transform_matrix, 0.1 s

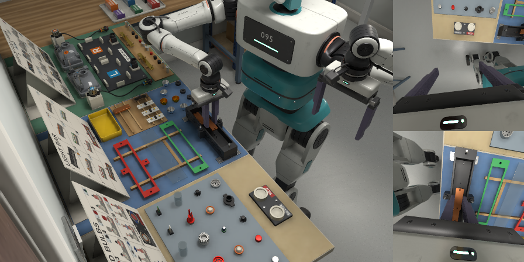R 316 -86 893, 0 0 -100, 98 -21 0, 23. L 241 339 1142, 0 0 -100, 0 -100 0, 128. Base. Camera 1039 650 1908, -46 -52 -72, -73 68 -2
right matrix: 0.213 0.977 0.005 0.316 0.977 -0.213 0.000 -0.086 0.001 0.004 -1.000 0.893; gripper: 0.023
left matrix: 1.000 0.000 0.001 0.241 0.000 -1.000 -0.001 0.339 0.001 0.001 -1.000 1.142; gripper: 0.128
base: 0.000 0.000 0.000

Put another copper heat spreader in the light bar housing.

right matrix: 0.213 0.977 0.002 0.317 0.977 -0.213 -0.003 -0.086 -0.002 0.002 -1.000 0.892; gripper: 0.014
left matrix: 1.000 0.000 0.001 0.241 0.000 -1.000 -0.001 0.339 0.001 0.001 -1.000 1.143
